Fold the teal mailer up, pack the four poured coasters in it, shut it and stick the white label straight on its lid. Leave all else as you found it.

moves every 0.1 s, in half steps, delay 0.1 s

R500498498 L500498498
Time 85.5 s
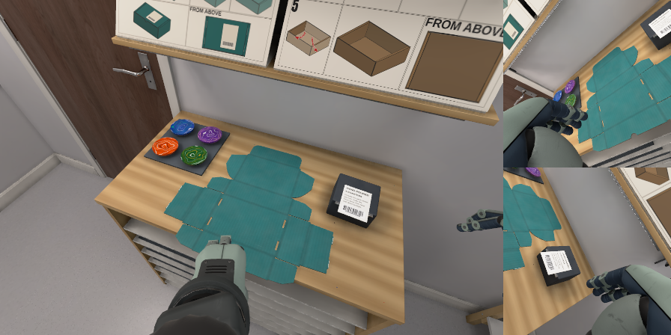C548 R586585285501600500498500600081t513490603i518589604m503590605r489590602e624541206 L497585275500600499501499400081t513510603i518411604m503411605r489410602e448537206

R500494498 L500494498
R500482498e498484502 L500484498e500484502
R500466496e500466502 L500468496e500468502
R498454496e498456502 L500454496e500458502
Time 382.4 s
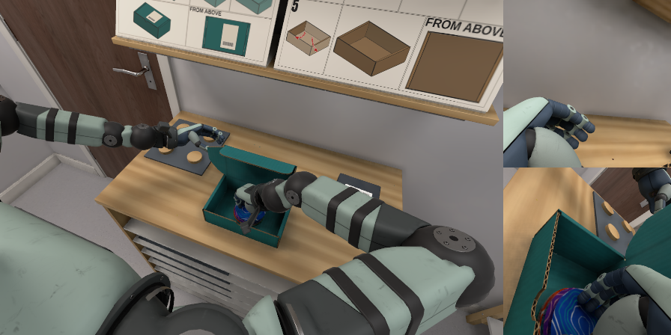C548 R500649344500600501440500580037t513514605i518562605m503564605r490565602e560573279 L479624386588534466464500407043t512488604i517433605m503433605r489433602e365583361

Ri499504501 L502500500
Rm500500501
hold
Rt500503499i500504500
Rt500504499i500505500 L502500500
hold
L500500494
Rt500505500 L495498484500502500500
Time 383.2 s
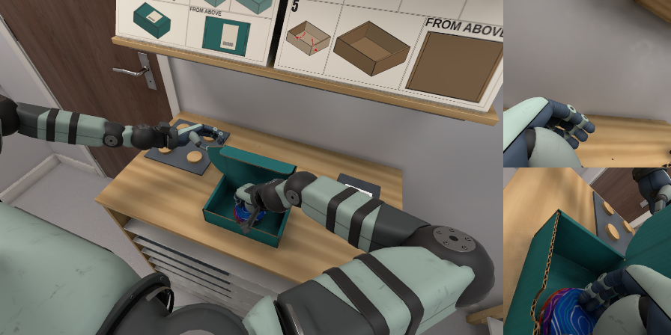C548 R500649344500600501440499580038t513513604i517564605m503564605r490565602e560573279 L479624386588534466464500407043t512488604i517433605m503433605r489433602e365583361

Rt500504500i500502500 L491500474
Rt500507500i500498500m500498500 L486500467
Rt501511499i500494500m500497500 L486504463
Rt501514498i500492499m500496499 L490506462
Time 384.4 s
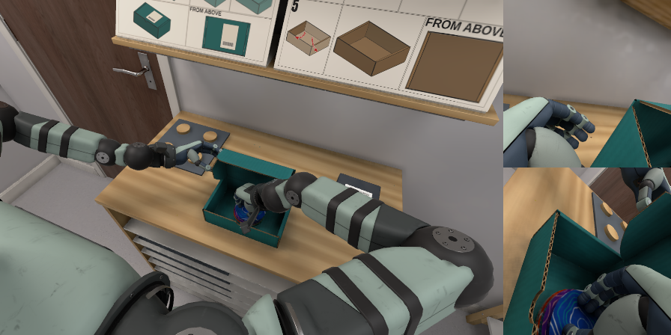C548 R499649345499600502440498580026t513523603i517561605m503562605r490565602e560573279 L483625369587534465463500407044t511489604i517433605m503433605r489433602e367586361

L536492506
Ri500502501 L520496503
Rm500501501 Lt502499500
Rt499493502 Lt503498500
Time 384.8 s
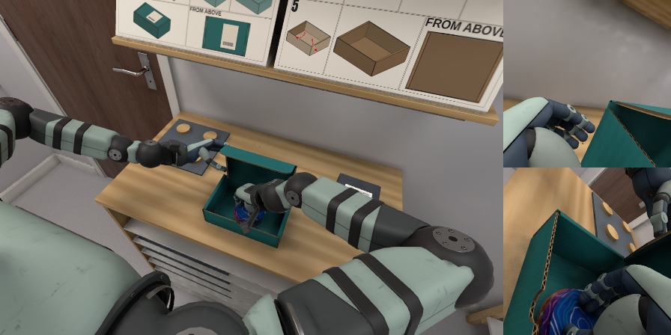C548 R499649345499600502440498580026t513523603i517561605m503562604r490565602e560573279 L488624370587534465463500407047t511492604i517433605m503433605r489433602e371586362

hold
Lt503500500r500501500
R506520490 L504500498t502500500i500504500m500504500r500504500
L508500496t501500500i500505500m500505500r500505500
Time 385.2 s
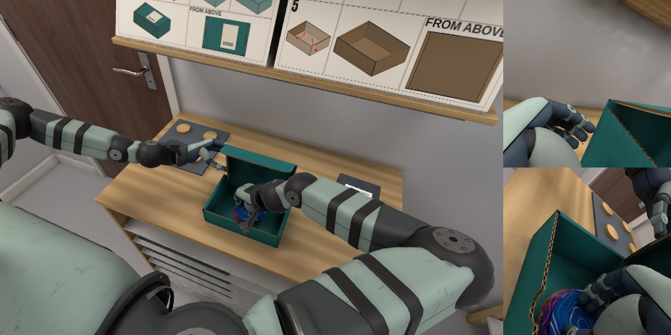C548 R499649345499600502440498580026t513523603i517561605m503562605r490565602e560573279 L488624370587534465463500407046t512491604i517433605m503433605r489433602e371586362

L510500496i500505500r500505500
L510500496i500505500m500505500r500506500
L510500498i500505500m500505500r500506500
L510500498i500505500m500505500r500506500
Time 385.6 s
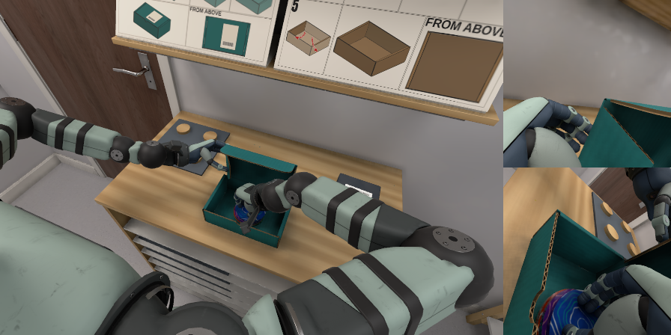C548 R499649345499600502440498580026t513523603i517561605m503562605r490565602e560573279 L490624369587534465463500407040t511491604i517439605m503439605r489439602e373586363

L508500498i500506500m500505500r500506500
L508500498i500506500m500505500r500506500
L510502496i500506500m500505500r500506500
L510502496i500506500m500505500r500506500
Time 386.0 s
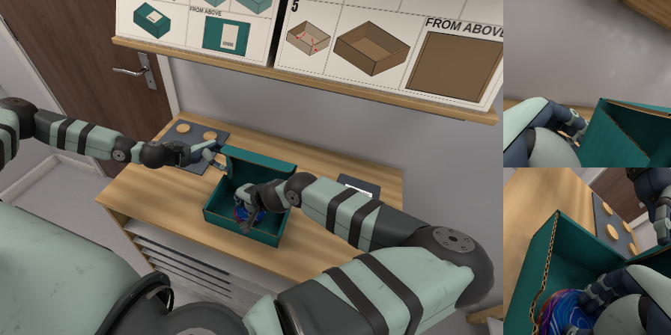C548 R499649345499600502440498580026t513523603i517561605m503562605r490565602e560573279 L491624369587534465463500407034t511491604i517446606m503445605r489447603e374587363

L510502498i500506500m500505500r500506500
L508500498i500506500m500505500r500506500
L508500498i500506499m500505500r500506500
Li500506499m500505500r500502499
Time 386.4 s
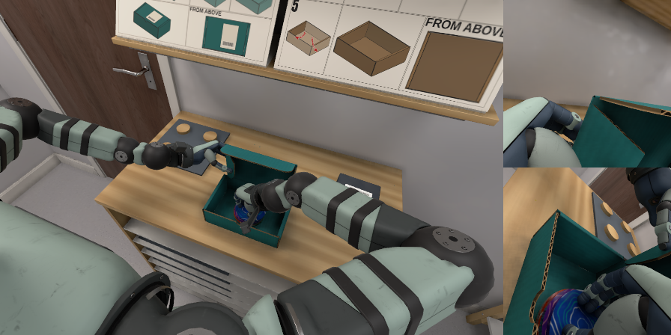C548 R499649345499600502440498580026t513523603i517561605m503562605r490565602e560573279 L492624369587534465463500407028t512492604i517453606m503451605r489453603e375587363

Lm500505500
Li501500500m500505500
Lt502485499i500504498m500502499r500502499
Lt503468493i499513493m501505496r501503499
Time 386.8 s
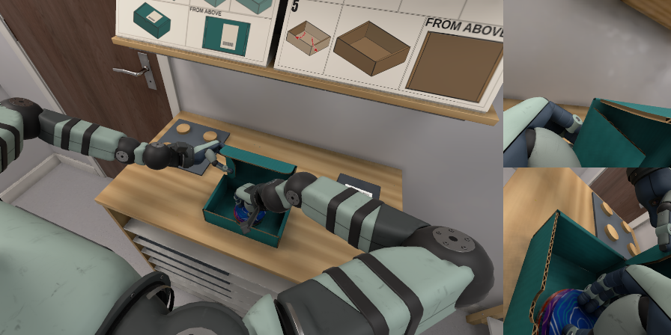C548 R499649345499600501440498580026t513523603i517561605m503562605r490565602e560573279 L492624369587534465463500407024t511492604i518456605m503456606r489454602e375587363

Lt505456484i498521488m501509493r501505498
Lt504462484i498522487m501511492r501507497
Lt504470486i498523487m501514493r500503499
Lt504472487i498522488m501512495
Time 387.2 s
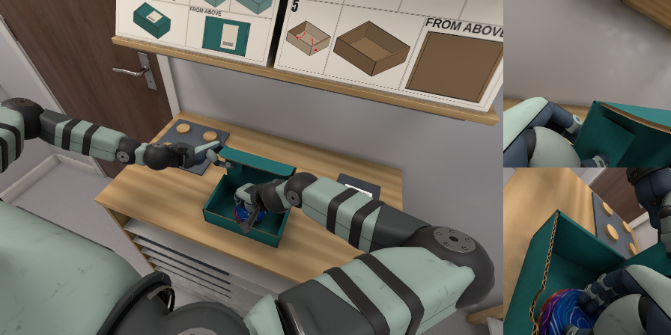C548 R500649345499600502440498580026t513523603i517561605m504562605r490565602e560573279 L493624368587534465463500407002t513473602i517460603m503459603r490457601e375587363

L498500498t502485495i499511495m501506498r500501500
L498500498t500499499i500498499m501499499r500499500
L498500498m501498499
L496500498t500499499i500498499m500498499r500498500
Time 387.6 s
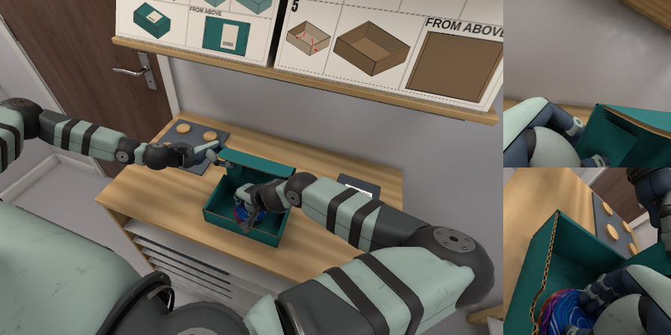C548 R500649345499600502440498580026t513523603i517561605m504562605r490565602e560573279 L493624368587534465463500407004t512476603i517460604m504459604r489457601e375587363

L494500498t500500499i500499500m500498499r500498500
L494500498i500499500m500498499r500498500
L490500496t500504500i500494500m500494500r500494500
L484498497t501509501i500484500m500487500r500486500
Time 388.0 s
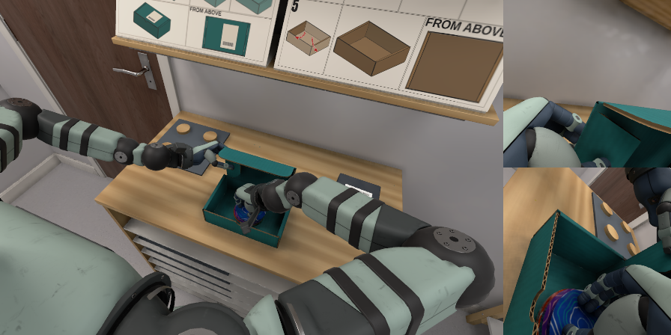C548 R500649345499600502440498580026t513523603i517561605m504562605r490565602e560573279 L492624368587534465463500407010t512478602i517456604m504455603r489454602e374587363

L476498499t501514502i500477500m500481501r500482500
L468498504t501517501i500475499m500478500r501484500
L458498508t501515500i500488500m500488501r500489500
L445496515t500505500i500498501m500496501r500495500
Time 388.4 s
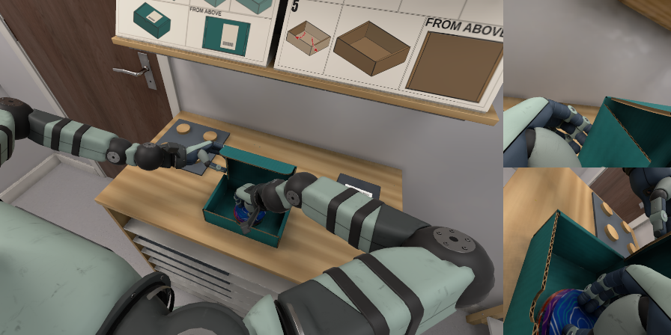C548 R500649345499600502440498580026t513523603i517561605m504562605r490565602e560573279 L486624368587534465463500407048t513493604i517431604m504434604r490435602e367585361

L429490520t500498500
L417482520t499494501e424478466
L435482513t500494500e440484469
L470492505t500495500e473492485
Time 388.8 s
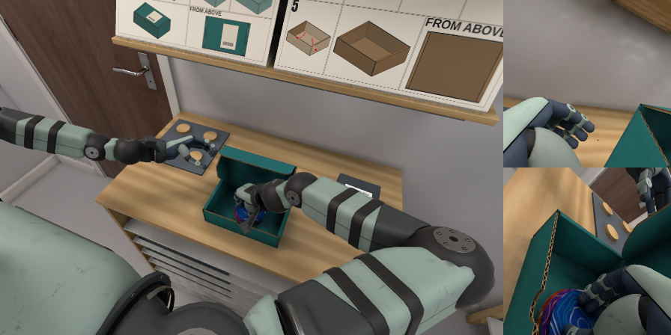C548 R499649345499600501440498580026t513523603i517561605m504562605r490565602e560573279 L470621372588534466464500407049t513494604i517433605m504433605r490432602e353581355

Lt500496500e496498498
Lt500497500
hold
hold
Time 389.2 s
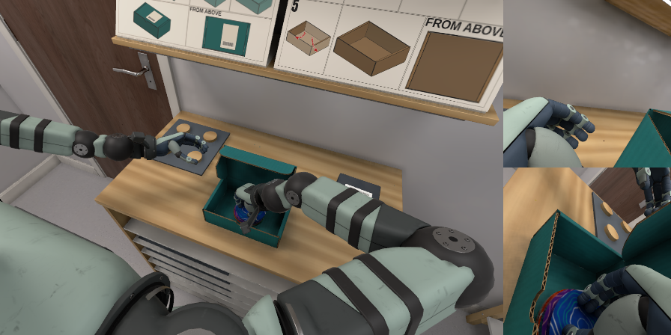C548 R500649345499600501440498580026t513523604i517561605m504562605r490565602e560573279 L468621373587534465463500407044t513489604i517433605m504433605r490432602e353581355

R503476486 L510456502510500502500t500498500i500502500m500502500r500502500
R503436478498500500500 L520414503522500503500t500499500i500501500m500500501r500503500
R513416471508492508500r500499500 L530400499526500503500t500489499i500506500m500503500
R528428459513484511500t500498500i500501500m500501500 L538410490524500501500t500499500i500501500m500501500r500501500
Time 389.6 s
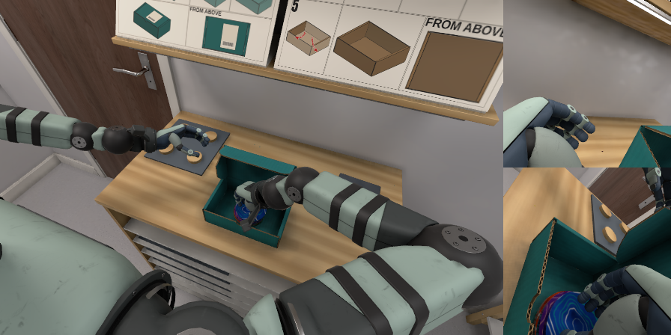C548 R500641342499600501440499580034t512517605i517563606m504563605r490565602e562568273 L471610374587539469463509407042t513488604i517434605m504433605r490434602e353575356

R542452452517478515500 L557440479516500501500t500497500i500502500m500502500r500501500e543482526
R548476454519476519500 L573474472t500502501m500501500
R552494459517474521500 L581496470
R550500465517474519500 L575500470t500501500m500501500
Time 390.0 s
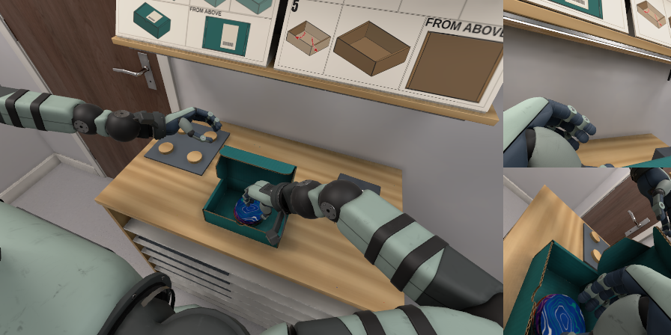C548 R509632333486598512429481568036t512516605i517564606m504564605r490564602e565570251 L484599369587542473463517409036t513485604i517436605m504435605r490435602e366572362

R549504472515472519500 L545500480
R549508474513472519500 L514500491
R547510478513472519500r500501500
R547516482511472519500
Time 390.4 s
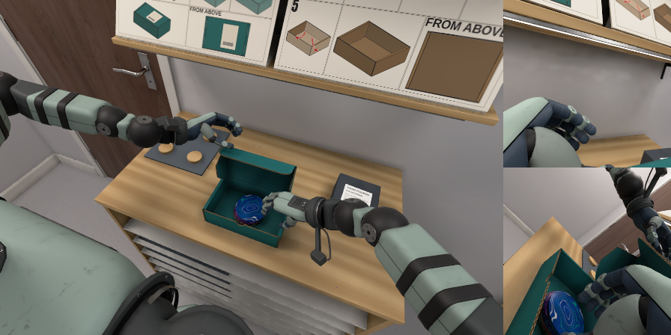C548 R519633327468593519421463549036t512515605i517564606m504564605r490564602e565572244 L493600366587542473463517409036t513485604i517436605m504436605r490436602e372572364

R546532492511474519500
R540548500509480516500
R522554501504488508500
R506546500
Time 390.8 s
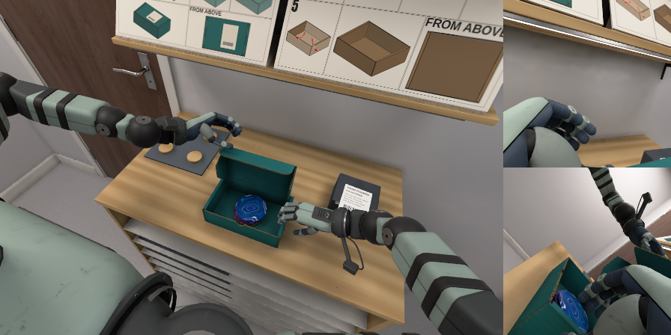C548 R529641326454587519420450533036t512515605i517564606m504564605r490565602e565575253 L492600366587542473463517409036t513485604i517436605m504436605r490436602e372572364

R496526498
R496516496
L498500500
Ri501498500m500496501
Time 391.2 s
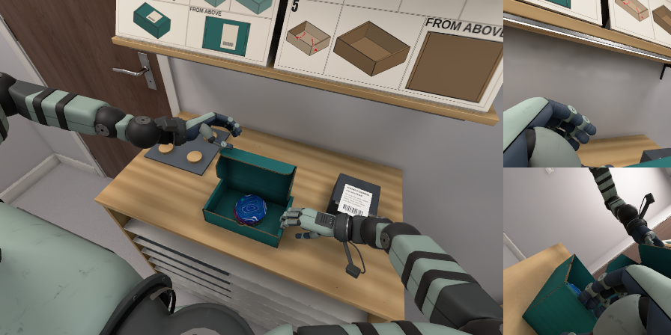C548 R529643326452586520420448531038t512515605i517566605m503567605r490565602e565576254 L492599366587542473463517409036t513485604i517436605m504436605r490436602e372572364

Ri501497500
Rm500495501
Ri501496500m499494501 L496498500
L494500502
Rm499494501 L496500502
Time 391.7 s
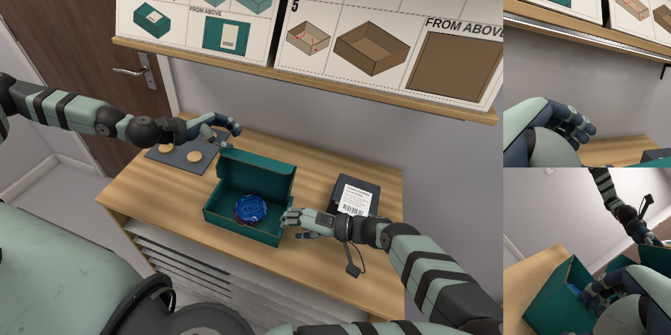C548 R529643326452585520420448530038t512515605i518565606m504566605r490565602e565576254 L492599366587542473463517409036t513485604i517436605m504436605r490436602e372572364

Rm500494501
Ri500496499m500494501
Rm500493501
L498508492498500500500
L495522476494500502500
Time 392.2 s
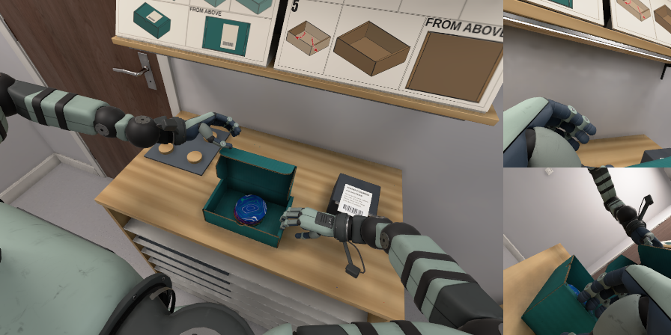C548 R529643326452585520420448530036t512515605i518563605m503565605r490565602e565576254 L492600365587542473463517409036t513485604i517436605m504436605r490436602e372572364

Rm500493500 L493534470488500505500
L493536478482500507500
Ri500498500 L495536488478500509500
Rm500493500 L498536496476500509500t499500500
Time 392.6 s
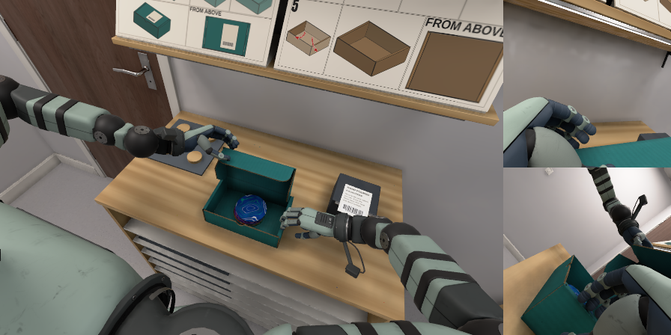C548 R529643326452585520420448530036t512515605i518563605m503565605r490565602e565576254 L490607361585542468463504407036t514485604i517436605m504436605r490435602e373573364

L500532500480500507500
Ri500499500m500492500 L500528504492500504500t498499500e504516500
Re498506504 L498526496508500498500
L493520484522500493500t497499500
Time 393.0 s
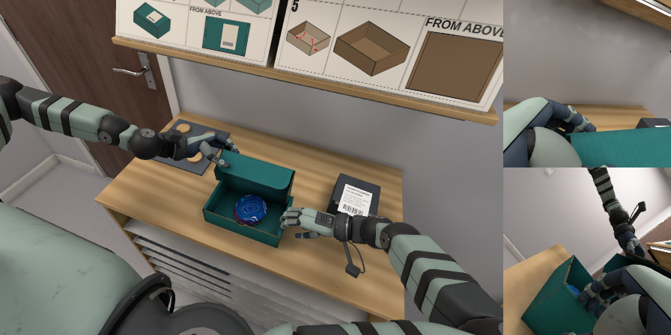C548 R529643326452585520420448530036t512515605i518563605m503565605r490565602e565576254 L490613360584542465462497407037t514486604i517436605m504436605r490435602e373577364

L489518475528500491500
L487518471529500489500t496499500
L486518469531500488500r500501500
Ri500500501 L487518471531500488500t495500500
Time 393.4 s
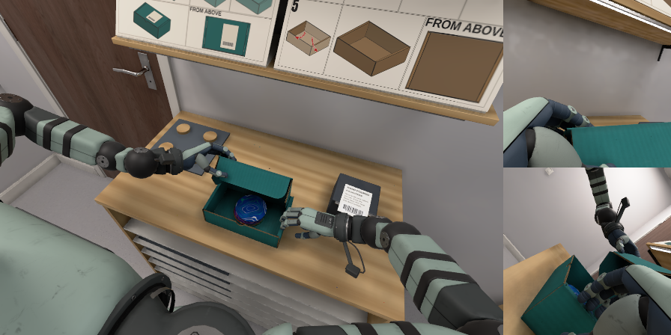C548 R529643326452585520420448530036t512515605i518563605m503565605r490565602e565576254 L488616355587542473463520409036t514485604i517436605m504436605r490435602e372587362

Rm500491500 L489520473532500490500
L489522475532498492500r500502500
Rm500491499 L489524477532496494500
L491526478532496494500t496500500r500503500
